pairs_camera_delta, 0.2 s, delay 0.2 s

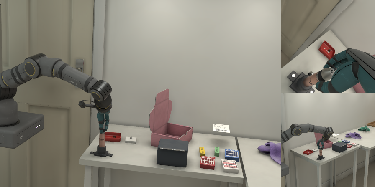R -156 147 1710, -6 97 23, 14 -22 96, 29, tips 12 18 105, 18 60 105, 3 60 105. Camera 1428, 6 -97 -24

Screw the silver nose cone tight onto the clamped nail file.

position x=-1 y=+0 z=+0 rotation rx=+0.6 ry=-5.3 rz=-0.8 grip=+1 thumb thumb_x=+0 thumb_y=+0 thumb_z=+0 index index_x=+0 index_y=+0 index_z=+0 middle middle_x=+0 middle_y=+0 middle_z=+0
